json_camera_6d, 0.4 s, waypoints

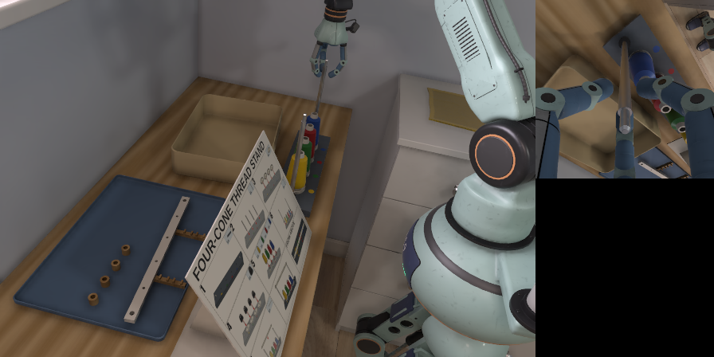R 164 -312 1244, -10 78 61, 12 62 -78, 26, tips 0 -21 146, 18 10 146, -18 10 146. Base. Camera 751, 10 -78 -61
{"arm": {"position": [0.164, -0.312, 1.244], "rotation": [0.988, 0.005, 0.157, 0.120, 0.620, -0.775], "gripper": 0.026, "thumb": [0.000, -0.021, 0.146], "index": [0.018, 0.010, 0.146], "middle": [-0.018, 0.010, 0.146]}, "base": [0.000, 0.000, 0.000]}

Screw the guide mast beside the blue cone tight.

{"arm": {"position": [0.165, -0.312, 1.244], "rotation": [0.988, 0.006, 0.157, 0.120, 0.621, -0.774], "gripper": 0.017, "thumb": [0.000, -0.017, 0.146], "index": [0.014, 0.008, 0.146], "middle": [-0.014, 0.008, 0.146]}, "base": [0.000, 0.000, 0.000]}
